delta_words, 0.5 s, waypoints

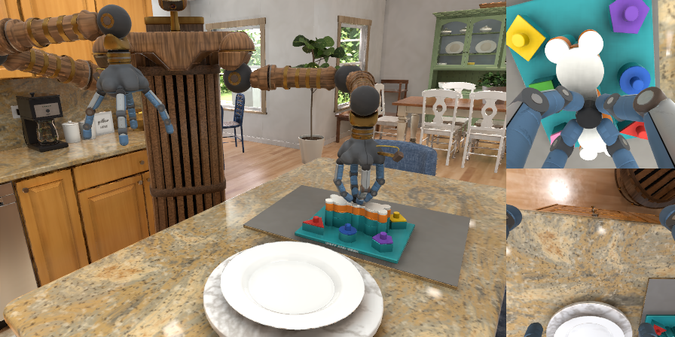R -352 191 968, 0 100 0, 98 0 20, 195, tips 0 -110 179, 109 0 179, 0 109 179, -109 0 179. L 302 407 972, 0 100 0, -2 0 -100, 28, tips 0 22 178, 24 0 179, 1 -26 179, -23 1 179. Base. Camera 543, -1 31 95, 100 3 0

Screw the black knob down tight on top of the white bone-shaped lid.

R right 0 tipaway 0m500500500r500500500 L right 0 tipaway 0 open 18t500511501i509500499m499493500r491500500 B500500500
